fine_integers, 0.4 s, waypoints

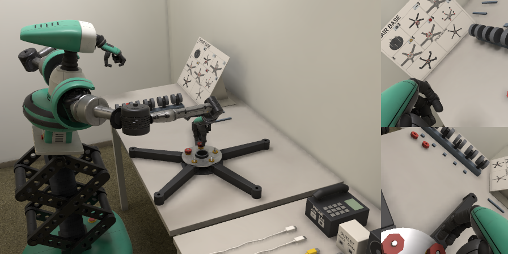R 534 -292 77, 1 -1 -100, 0 100 -1, 35, tips 15 22 124, 23 72 125, 6 72 125, -10 40 66, -21 39 60. L 356 462 183, 1 1 -100, -97 26 -1, 21, tips 17 -22 107, 17 -72 108, 7 -44 75, -9 -40 66, -22 -39 60. Base. Camera -54 -1736 954, 31 83 -46, 93 -37 -3
53424,-29206,7713,40,31335,-105,3537,1474,2173,12417,2318,7182,12506,597,7237,12517,-977,4012,6580,-2140,3889,5977,35614,46201,18286,-19053,24756,-21,2099,1698,-2180,10678,1693,-7155,10789,655,-4402,7477,-949,-4029,6567,-2160,-3908,5980,0,0,0

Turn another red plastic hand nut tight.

53355,-29153,7055,-14619,27837,-58,3540,1468,2103,12418,2315,7249,12503,594,7262,12514,-984,4022,6513,-2146,3898,5987,35609,46246,18212,-19054,24769,-18,2100,1645,-2239,10725,1668,-7100,10771,602,-4365,7450,-951,-3960,6535,-2133,-3920,5920,-1,7,2
